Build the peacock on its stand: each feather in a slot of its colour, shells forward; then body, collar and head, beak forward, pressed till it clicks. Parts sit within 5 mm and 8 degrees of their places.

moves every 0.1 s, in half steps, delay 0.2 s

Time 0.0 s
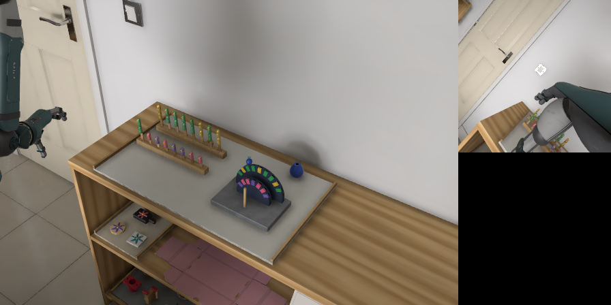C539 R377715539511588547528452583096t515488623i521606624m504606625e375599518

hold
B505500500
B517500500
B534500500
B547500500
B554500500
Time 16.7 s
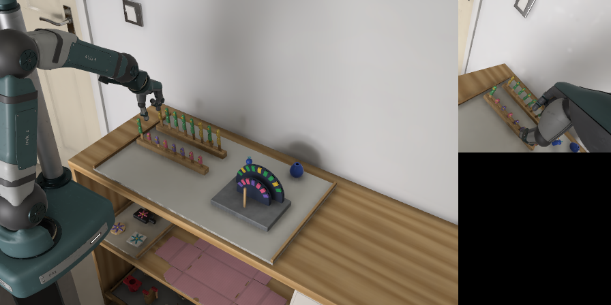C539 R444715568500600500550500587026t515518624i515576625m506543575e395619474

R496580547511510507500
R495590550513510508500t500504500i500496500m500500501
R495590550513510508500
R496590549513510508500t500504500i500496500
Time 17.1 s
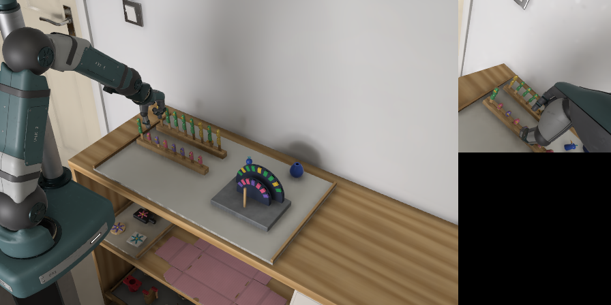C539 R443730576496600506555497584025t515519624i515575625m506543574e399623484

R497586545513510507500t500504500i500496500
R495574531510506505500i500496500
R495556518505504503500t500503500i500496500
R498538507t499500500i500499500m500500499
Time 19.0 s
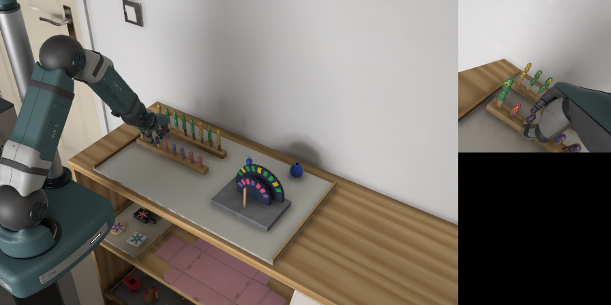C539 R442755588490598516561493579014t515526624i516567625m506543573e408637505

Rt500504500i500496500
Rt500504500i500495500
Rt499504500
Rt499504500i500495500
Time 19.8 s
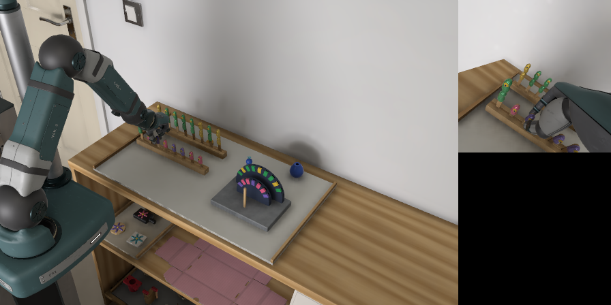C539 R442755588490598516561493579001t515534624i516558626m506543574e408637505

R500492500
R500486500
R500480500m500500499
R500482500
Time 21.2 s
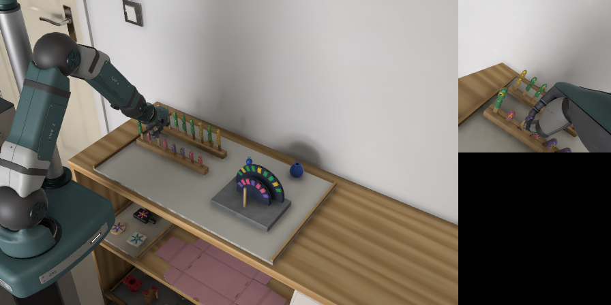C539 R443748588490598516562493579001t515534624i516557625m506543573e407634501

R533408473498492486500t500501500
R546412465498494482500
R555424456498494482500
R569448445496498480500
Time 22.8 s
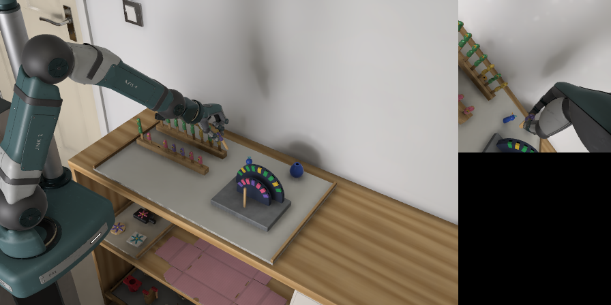C539 R496723547534594502556478580001t515534624i516557625m506543573e411624477

R586510433488504483500
R586510433488504483500
R585510431486504483500
R588510433485504486500
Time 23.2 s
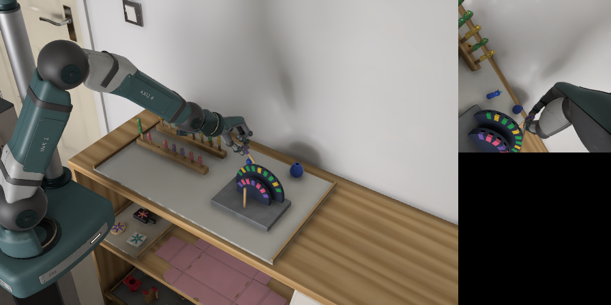C539 R514725534545589493556478580001t515534624i516557625m506543573e419627476

R588510433485504486500
R586510433485504486500
R584510434485504484500
R584510434485502484500
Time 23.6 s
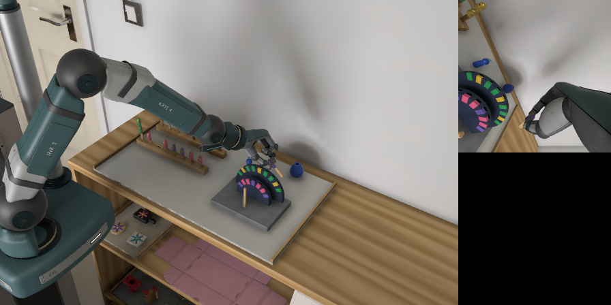C539 R532727520554583483556481581001t515534624i516557625m506543573e428631475

R587510435483502486500
R587510435483502486500
R587512435483502486500
R584512434483502486500
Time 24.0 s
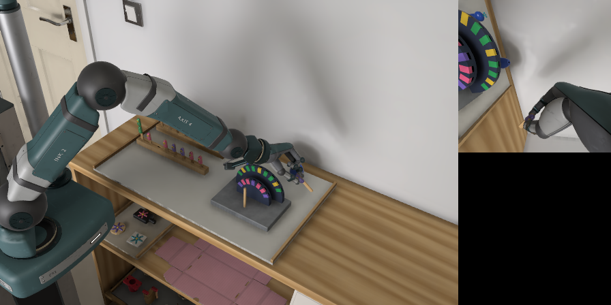C539 R549729507561574473555484582001t515534624i516557625m506543573e438638473

R583510436482502489500
R569508447484500490500
R553506461489500491500
R528504477494500494500
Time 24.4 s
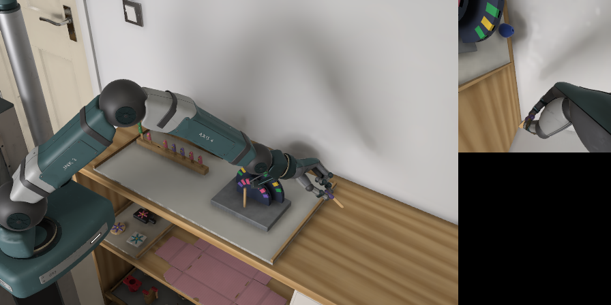C539 R567731493566565464555490583001t515534624i516557625m506543573e447647470

hold
R499500498500500500500
Rt499501500
hold
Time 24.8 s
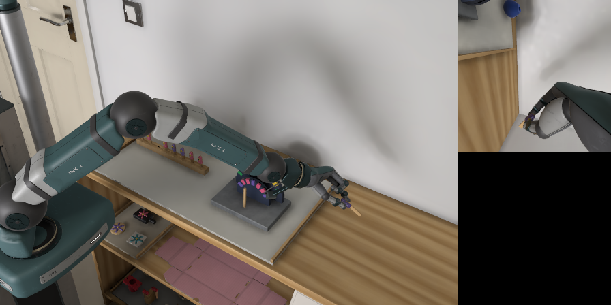C539 R575732488569560460555492583001t515534624i516557625m506543573e452651469

hold
B495500500
B486500500
Rt501502499 B475500500
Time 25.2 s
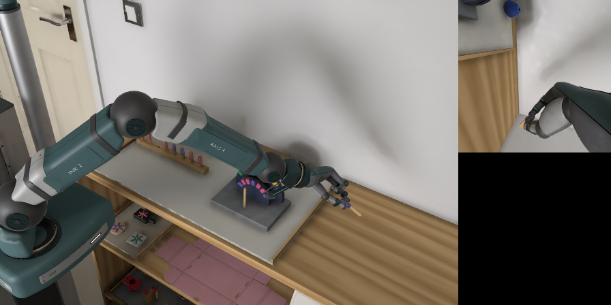C539 R574732488569561460555492583001t515534624i516557625m506543573e452651469

B465500500
B456500499
R498498501t500501500 B448500498
B441500498
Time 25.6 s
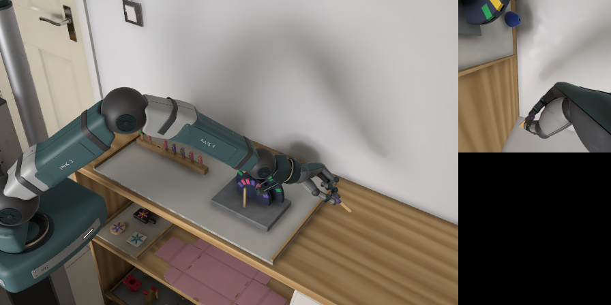C539 R567732493569561460555492583001t515534624i516557625m506543573e444651474

B436500498
B432500498
B429500498
B427500498
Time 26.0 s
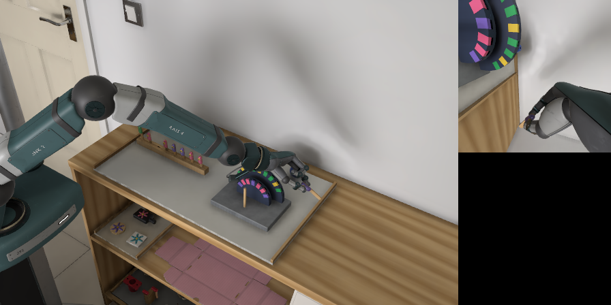C539 R548732506569561460556492583001t515534624i516557625m506543573e425651487

B427500498
B430500498
B433500498
B439500499
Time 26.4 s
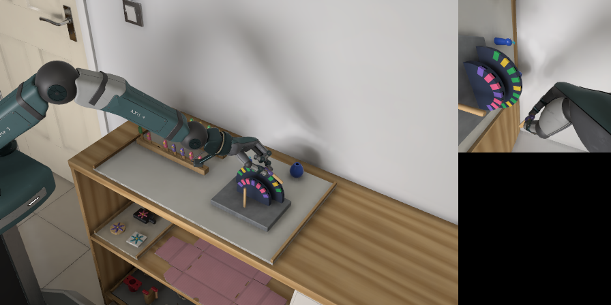C539 R524732522568560459556492582001t515534624i516557625m506543573e401651504

B445500499
B453500499
B461500499
B471500499
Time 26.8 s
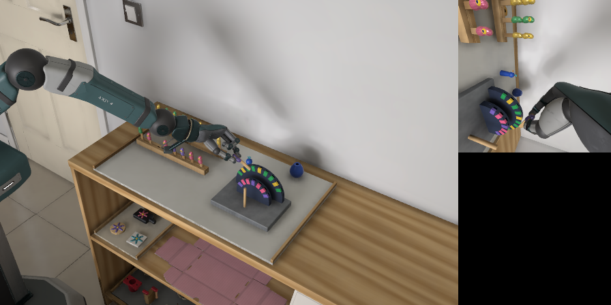C539 R503732536568560459556492582001t515534624i516557625m506543573e380651518

B481500499
B491500500
hold
hold
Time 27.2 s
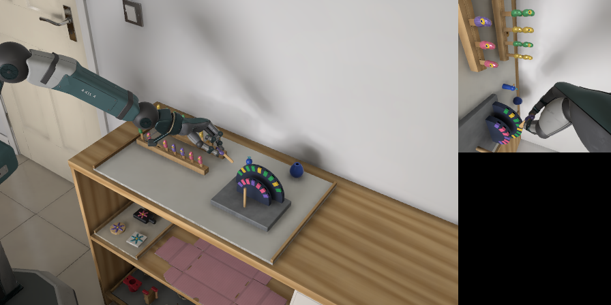C539 R492731543568560459557492582001t515534624i516557625m506543573e370651526

hold
hold
R500518500
R502538499
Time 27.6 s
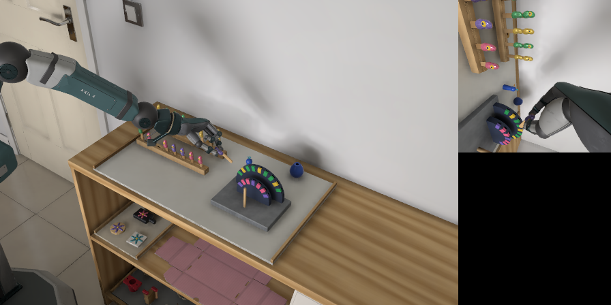C539 R492732543568561459557492582001t515534624i516557625m506543573e369651526

R504560499
R508568498499500498500
R511560495
R514540491497500499500
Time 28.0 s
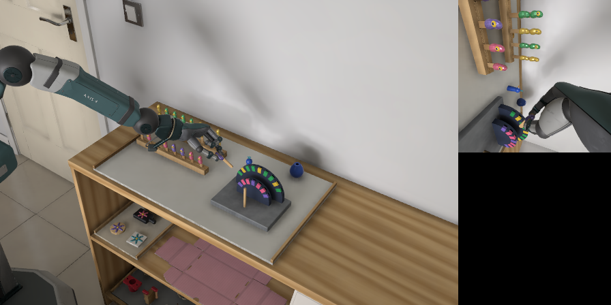C539 R493738543568561459557492582001t515534624i516557625m506543573e372655526

R514520491497500499500
R510508493
R505502496499500498500
hold
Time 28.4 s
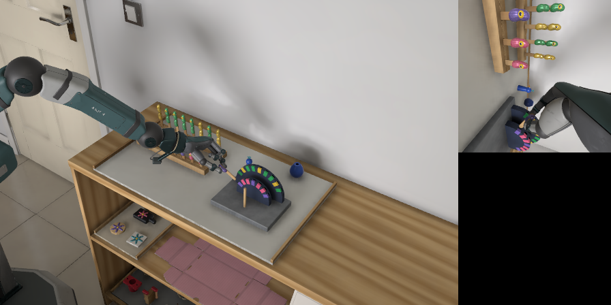C539 R495748542568559458557493582001t515534624i516557625m506543573e376662527

hold
R500500500
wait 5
R501500497
hold
hold
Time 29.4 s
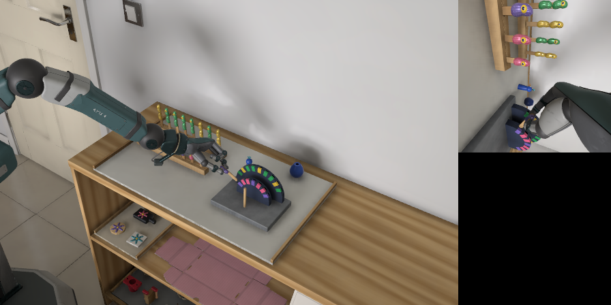C539 R496748541569559458557493582001t515534624i516557625m506543573e376663526

hold
R503498497
R509498495
R509500495500500500500
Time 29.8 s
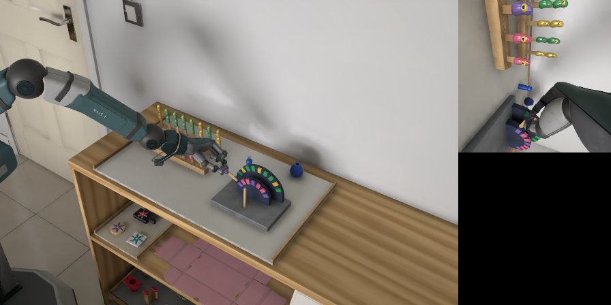C539 R496748541569559457557493582001t515534624i516557625m506543573e376663526

R508502498
R506502498
R506502498
hold
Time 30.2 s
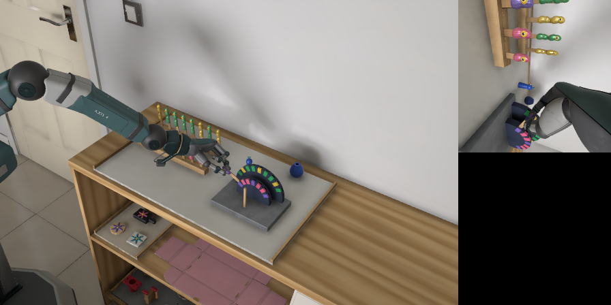C539 R498748540569559457557493582001t515534624i516557625m506543573e377664526

R500500500500500500500
hold
hold
hold
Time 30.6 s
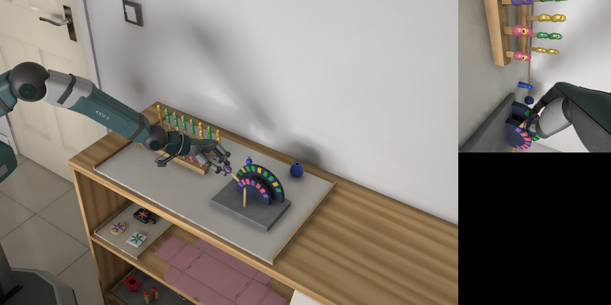C539 R499749540569559457557493582001t515534624i516557625m506543573e377665526

R498498501
R496498501
R495496504
R493494504
R493494504
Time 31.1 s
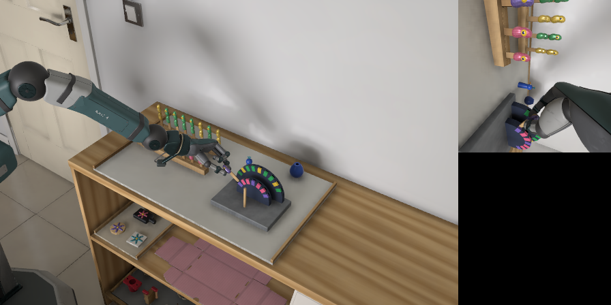C539 R498748541569559457557493582001t515534624i516557625m506543573e377664526

R495496504500500500500
hold
hold
hold
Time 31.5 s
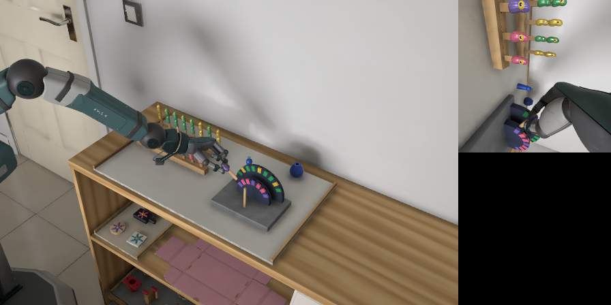C539 R497747541569559458557493582001t515534624i516557625m507543573e376663526

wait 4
R499500498505502496500
R501500496509504495500
R502502493514506491500
R502502493517508488500
R503502495517508488500
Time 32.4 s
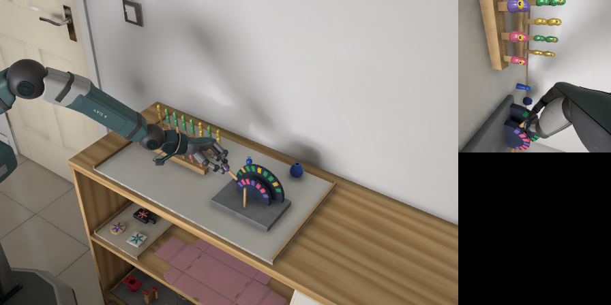C539 R497748541569559458558489581001t515534624i516557625m507543573e377663526

R503500495514506491500
hold
hold
hold
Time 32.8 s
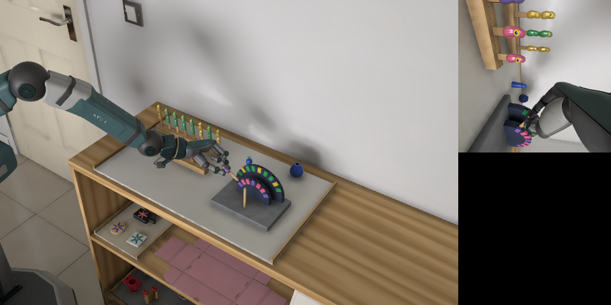C539 R498748540572558461560476576001t515534624i516557625m506543573e377665526

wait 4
R502502499
R504502501
R506504500
R506504500
hold
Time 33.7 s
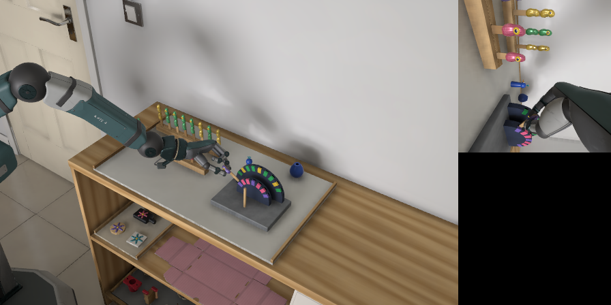C539 R498748540572558462561475576001t515534624i516557625m506543573e378665526

R504500499
hold
hold
R500500500
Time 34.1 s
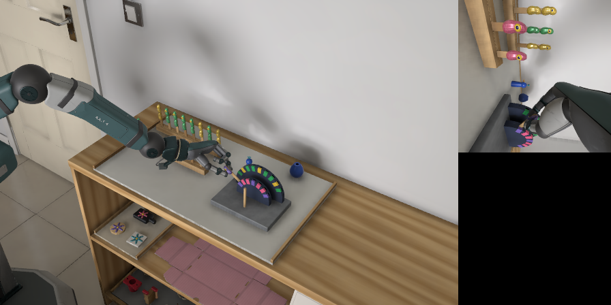C539 R499749540572558462561475576001t515534624i516557625m506543573e378666526

hold
hold
R501506497
R505510494
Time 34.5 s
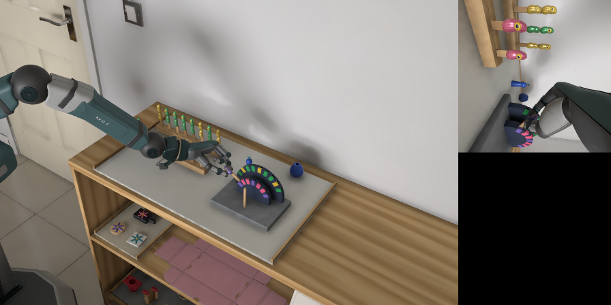C539 R499749540572558462561475576001t515534624i516557625m507543573e378667526

R510514491500502500500
R513512488
R512510490
R508506493500502500500
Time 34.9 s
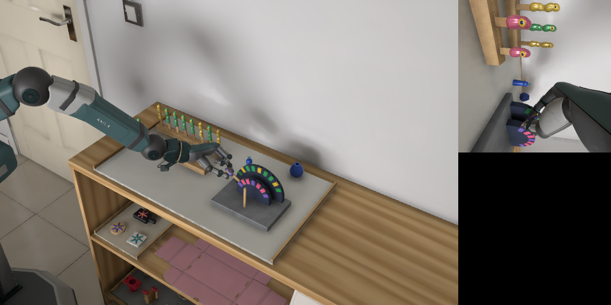C539 R500751539571558461561475575001t515534624i516557625m507543573e379668525

R505502496t500499500i500502500
R501502497t500496500i499505500m500500501
Rt500494500i499508500
hold
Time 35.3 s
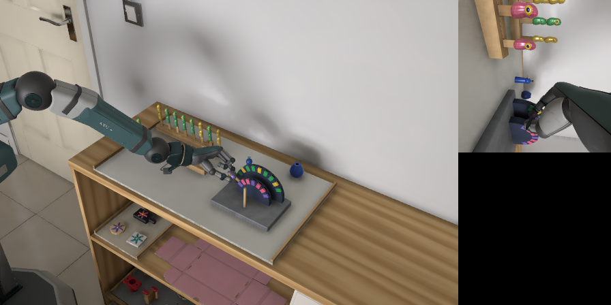C539 R502752537571558461562475575001t515535624i516557625m507543573e380671525

Rm500500501
hold
hold
hold
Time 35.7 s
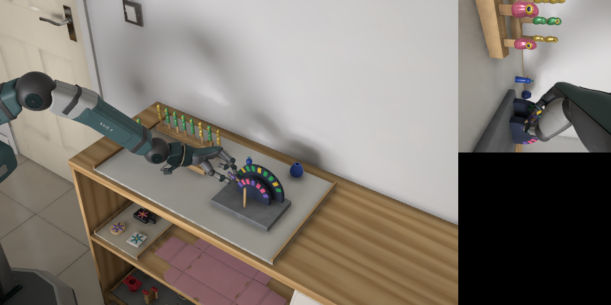C539 R502752537571558460562475575010t515529624i515565625m507543574e380671525

R491492505500500500500
R479484513500498500500
R460478527503496501500
R445478540504496507500t500499500
R433484552508494512500
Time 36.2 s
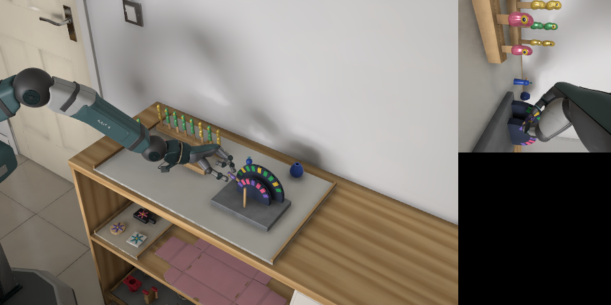C539 R500750539571558461561475575010t515529624i515565625m507543574e379668525

R424492559510494518500i500501500
R422498564513496521500
R422498564511496522500
R422498566511496522500
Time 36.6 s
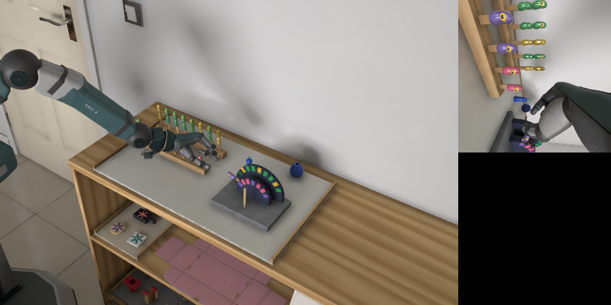C539 R485748550567567468560476576011t515528624i515565625m507543574e373658529

R422498566509494522500t500499500
R422498566509496522500
R420498567509496522500
R421498569509496522500
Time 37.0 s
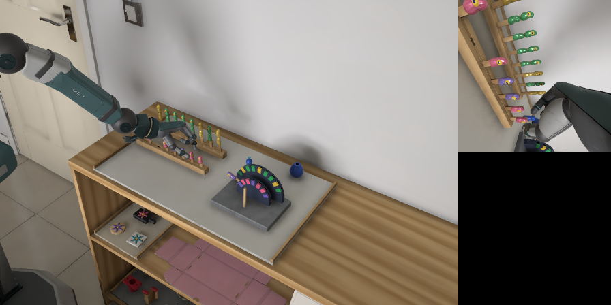C539 R469748564557578475561480577012t515528624i515566625m507543574e365649533

R423498568507494521500i500501500
R423498568505494522500
R423498568505496524500
R421498569505496524500
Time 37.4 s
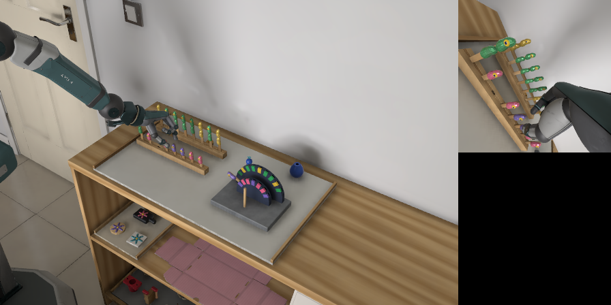C539 R453748578546587481561485578012t515527624i515566625m507543574e358643537

R426502565504496520500t500499500
R444516549500496515500
R470530530501498510500
R490532514
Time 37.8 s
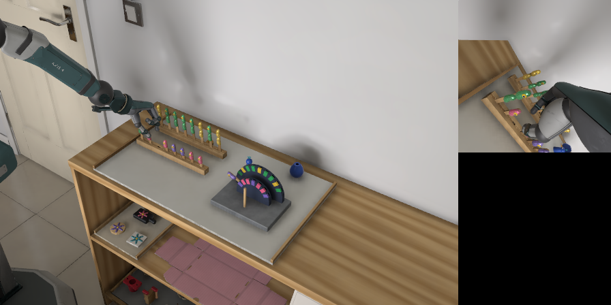C539 R437749591533593485560491579013t515527624i515566625m507543574e352639542

R497526505
R500512500
hold
hold
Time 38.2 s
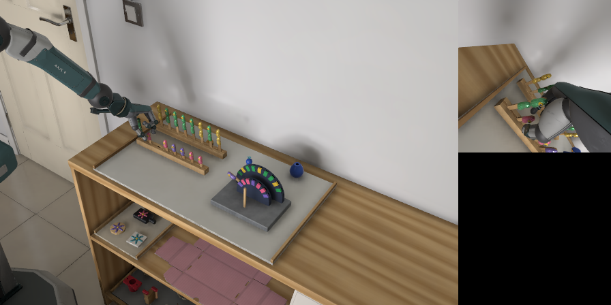C539 R435754593530594486560493579013t515527624i515566625m507543574e353641544

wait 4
Rt501504500i500497500
hold
Rt500504500i500497500
Rt500503500i500496500
Rt500503500
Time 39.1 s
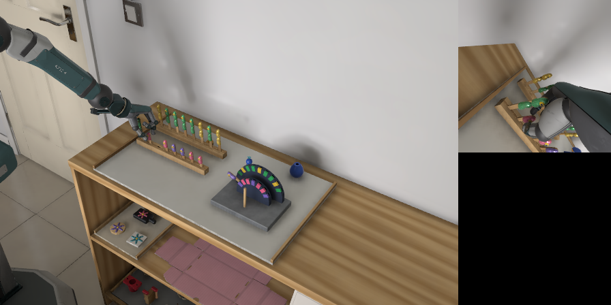C539 R435754593530594486560493579009t515530624i516564625m507543574e353641545

Rt500503500i500496500
Rt500503500i500496500
Rt499503500i500496500
Rt500503500i501496500
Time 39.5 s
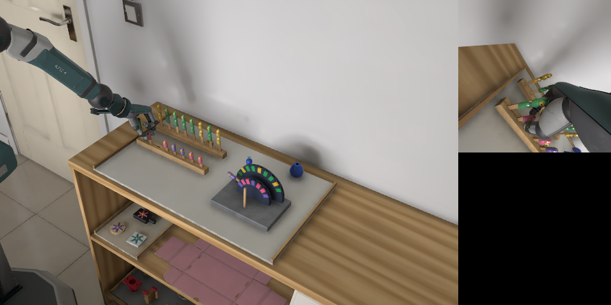C539 R435754593530594486560493579004t515533624i516560625m507543574e353641545

Rt500503500i501496500
Rt501500500i500499500m500500499
hold
R500496500m500500498
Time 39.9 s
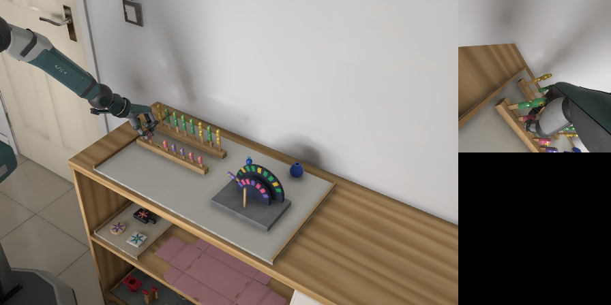C539 R435754593530594486560493579001t515535624i516557626m507543574e353641545

R500490500t500502500i500498500
R500482500
R500480500
R500484500
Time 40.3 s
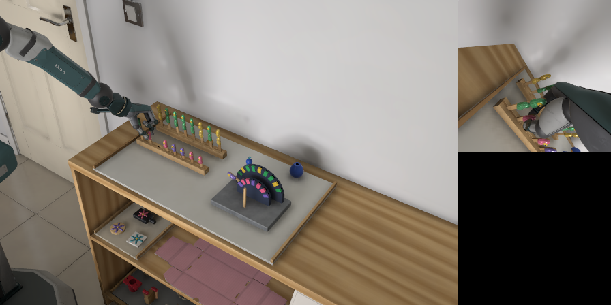C539 R435753593530594486560493579001t516534625i516557626m507544573e353641544

R500492500
hold
hold
Rt499502499
